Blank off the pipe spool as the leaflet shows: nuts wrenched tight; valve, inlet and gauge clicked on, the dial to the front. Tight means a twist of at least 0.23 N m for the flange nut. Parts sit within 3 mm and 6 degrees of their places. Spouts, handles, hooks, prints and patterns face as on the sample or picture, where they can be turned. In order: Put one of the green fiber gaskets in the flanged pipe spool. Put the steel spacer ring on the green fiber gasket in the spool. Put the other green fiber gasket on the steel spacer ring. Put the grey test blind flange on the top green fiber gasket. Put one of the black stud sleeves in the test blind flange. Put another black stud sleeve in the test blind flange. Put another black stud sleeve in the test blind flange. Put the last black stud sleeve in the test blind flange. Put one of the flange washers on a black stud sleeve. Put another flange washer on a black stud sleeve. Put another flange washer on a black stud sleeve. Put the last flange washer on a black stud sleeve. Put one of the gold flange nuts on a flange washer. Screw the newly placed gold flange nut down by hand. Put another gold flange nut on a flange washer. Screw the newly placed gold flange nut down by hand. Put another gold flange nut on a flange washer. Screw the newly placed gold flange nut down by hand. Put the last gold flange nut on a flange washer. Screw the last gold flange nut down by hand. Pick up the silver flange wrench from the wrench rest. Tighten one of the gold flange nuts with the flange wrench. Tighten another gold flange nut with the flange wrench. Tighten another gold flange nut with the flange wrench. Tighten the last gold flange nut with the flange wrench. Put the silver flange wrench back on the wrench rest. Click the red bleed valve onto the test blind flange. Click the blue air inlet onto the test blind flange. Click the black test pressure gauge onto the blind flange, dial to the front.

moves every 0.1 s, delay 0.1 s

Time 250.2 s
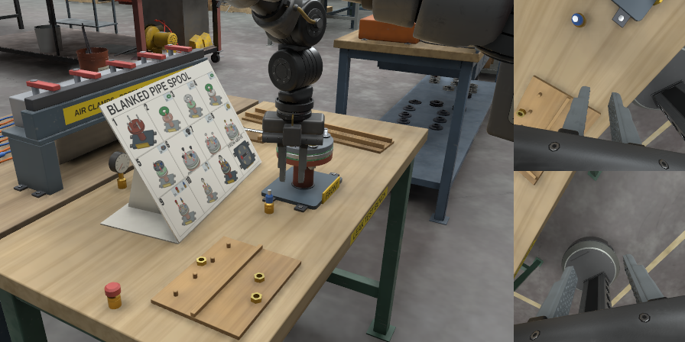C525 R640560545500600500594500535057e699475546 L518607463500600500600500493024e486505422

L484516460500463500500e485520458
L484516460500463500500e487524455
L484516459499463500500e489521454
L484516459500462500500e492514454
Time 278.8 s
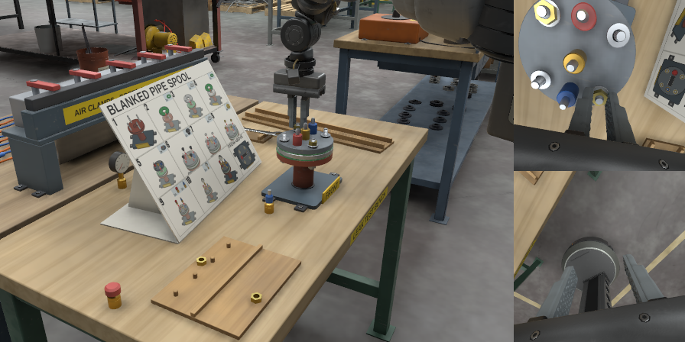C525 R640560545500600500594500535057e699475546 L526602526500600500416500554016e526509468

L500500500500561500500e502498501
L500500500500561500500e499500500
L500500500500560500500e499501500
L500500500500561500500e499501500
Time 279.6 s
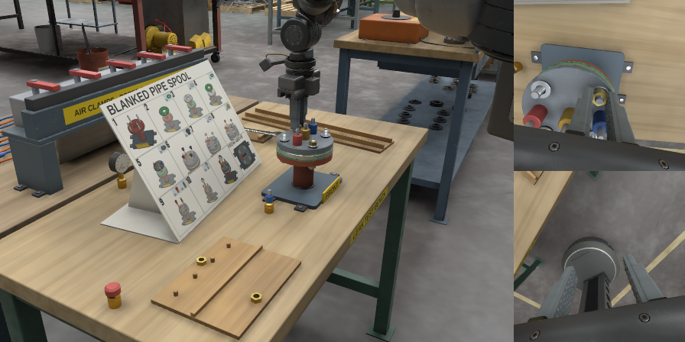C525 R640560545500600500594500535057e699475546 L526602526500600500568500573016e527508468

L500500500500561500500e500500500
L500500500500562500500e500499500
L500500500500562500500e500499500
L500500500500561500500e500498500
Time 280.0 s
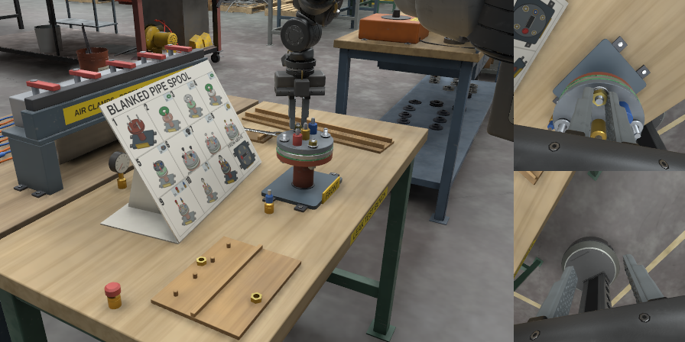C525 R640560545500600500594500535057e699475546 L526602526500600500600500495016e527508468

L500500500500562500500e500499500
L500500500500561500500e500501500
L500500500500560500500e500502500
L500500500500561500500
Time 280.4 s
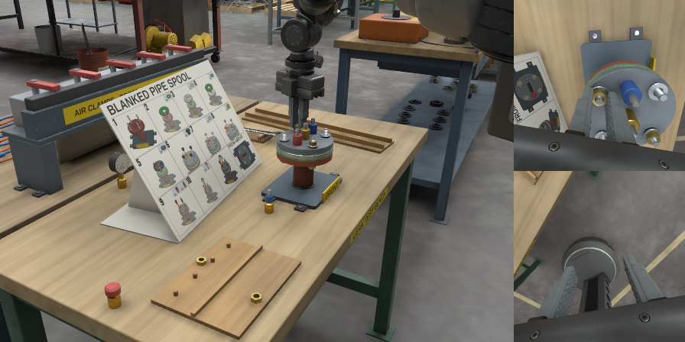C525 R640560545500600500594500535057e699475546 L526602526500600500561500420016e527507468

L500500500500561500500
L500500500500548500500
L500500500500525500500
hold
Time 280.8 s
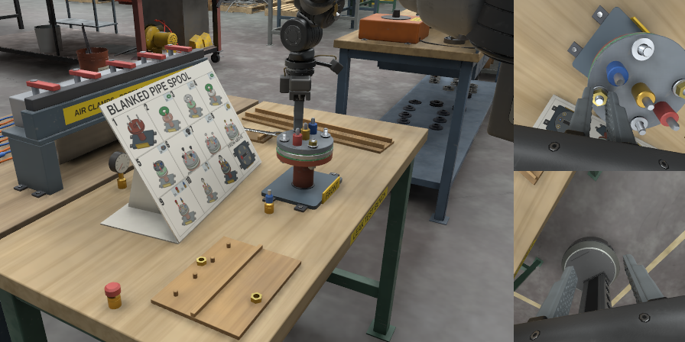C525 R640560545500600500594500535057e699475546 L526602526500600500491500400016e528504469

hold
hold
L500500500500500500510
L500500500500500500507
hold
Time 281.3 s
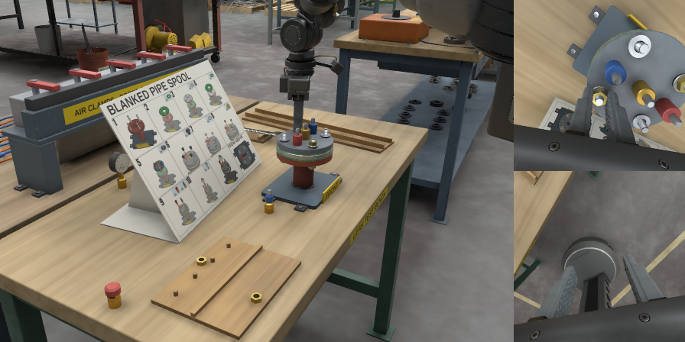C525 R640560545500600500594500535057e699475546 L526602526500600500488500401018e528504469

hold
L500500500500487500500
L500500500500464500500
L500500499500446500500
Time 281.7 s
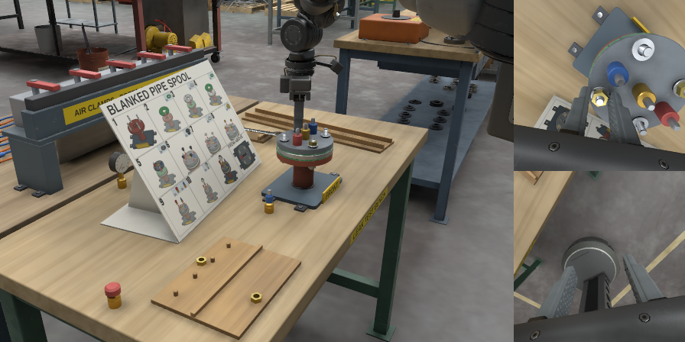C525 R640560545500600500594500535057e699475546 L526602526500600500501500400023e528504469

L500500499500439500500
L500500500500439500500
L500500500500439500500
L500500499500439500500
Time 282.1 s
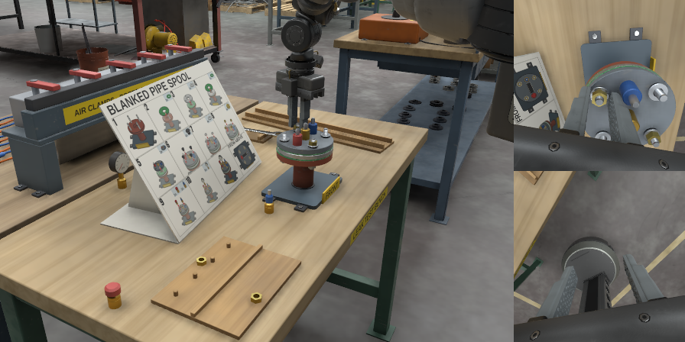C525 R640560545500600500594500535057e699475546 L526602526500600500576500435023e526510468

L500500499500440500500
L500500500500440500500e500506500
L500500500500439500500e501501500
L500499500500439500500e501500499
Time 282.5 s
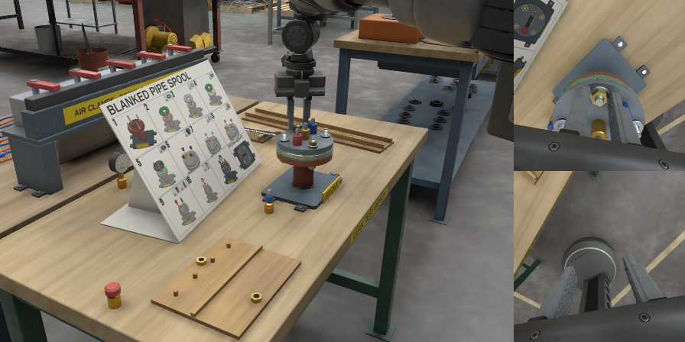C525 R640560545500600500594500535057e699475546 L526602526500600500599500516023e525514468

L500500500500438500500e500501500
L500500500500438500500e500501500
L500500500500440500500e501498500
L500499500500439500500e501498500
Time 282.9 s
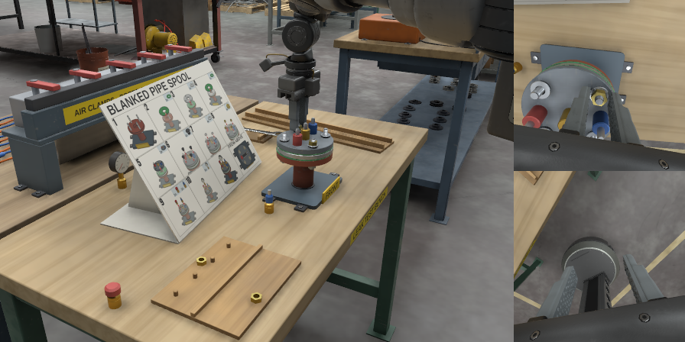C525 R640560545500600500594500535057e699475546 L526602526500600500550500586023e525514468

L500499500500439500500e500500500
L500500500500439500500e500503500
L500500499500439500500e500500499
L500500500500439500500e501499500
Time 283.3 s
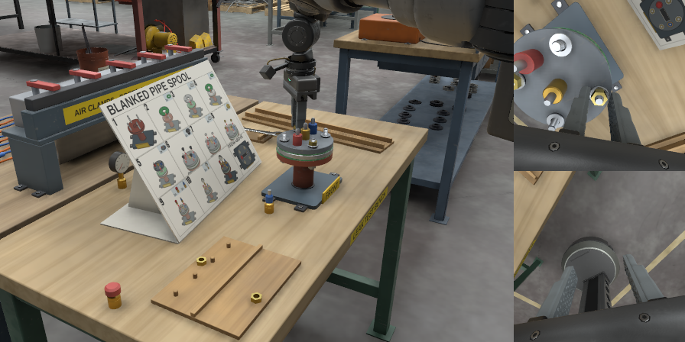C525 R640560545500600500594500535057e699475546 L526602526500600500467500594023e525514468

L500500499500439500500e500499499
L500500500500439500500e500500501
L500498500500439500500e501499500
L501500500500439499500e500501500
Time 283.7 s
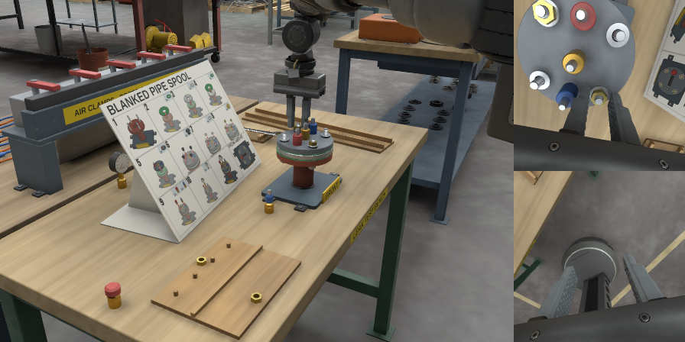C525 R640560545500600500594500535057e699476546 L526602526500600500406500535023e525514468

L500501499500438499500e499502499
L499500500500452500500
L500500500500475500500
L501501499500493500496
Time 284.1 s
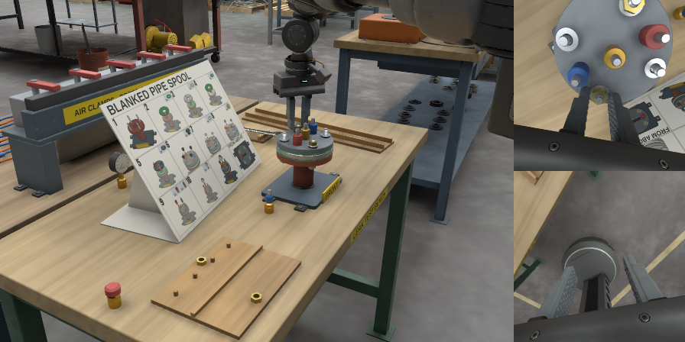C525 R640560545500600500594500535057e699475546 L526602526500600500407500462023e525515468

hold
hold
L500500500500500500496
hold
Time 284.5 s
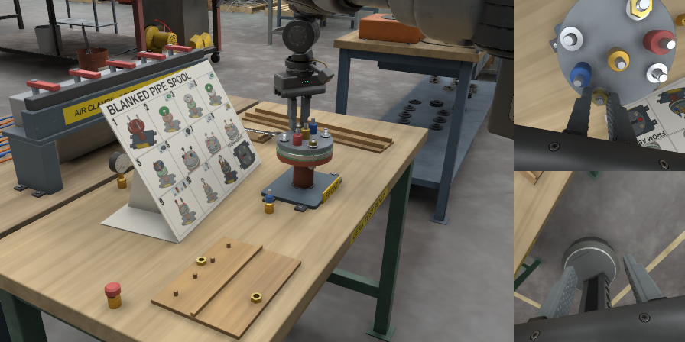C525 R640560545500600500594500535057e699475546 L526602526500600500408500460017e525515468

L500500500500500500496
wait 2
L500500500500513500500
L500500500500534500500
L500500500500551500500e501486501
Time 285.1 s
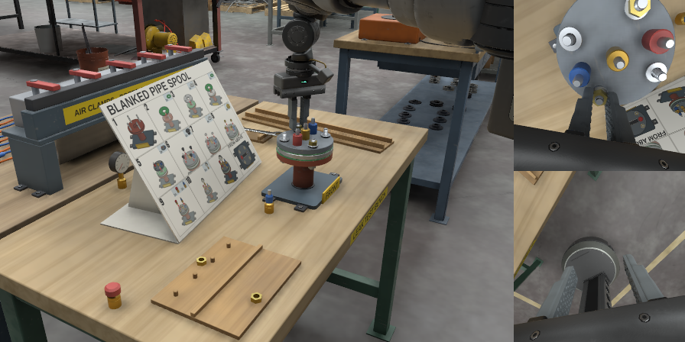C525 R640560545500600500594500535057e699475546 L526602526500600500406500466016e525515468

L500500500500556500500
L500500500500557500500
L500500500500557500500
L500500500500557500500
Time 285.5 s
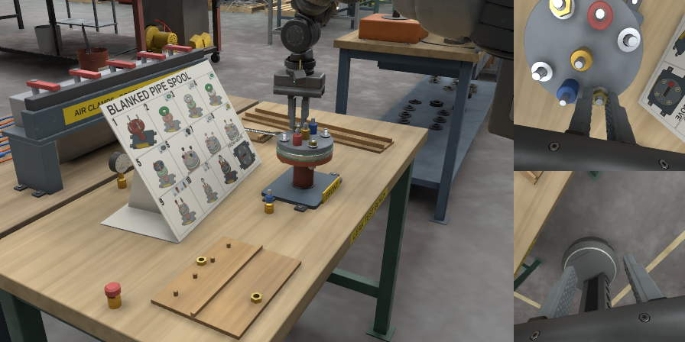C525 R640560545500600500594500535057e699475546 L526602526500600500408500540016e526510468

L500500500500557500500e500497500
L500500500500557500500
L500500500500558500500e499501500
L501500500501558500500e498503499
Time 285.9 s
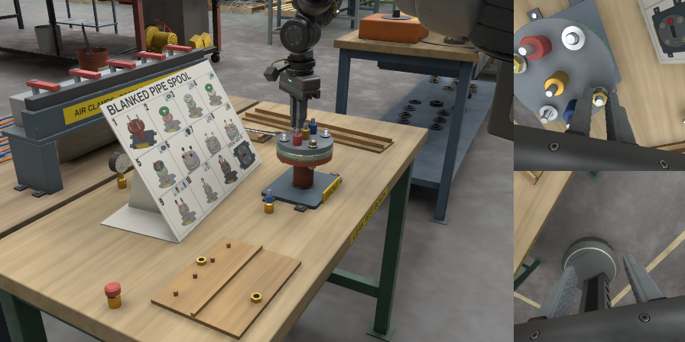C525 R640560545500600500594500535057e699475546 L526602526500600500466500594016e527507468

L501500500501557500500e498502499
L501500500500558500500e499501500
L501500500500558500500
L500500500500557500500e499501500
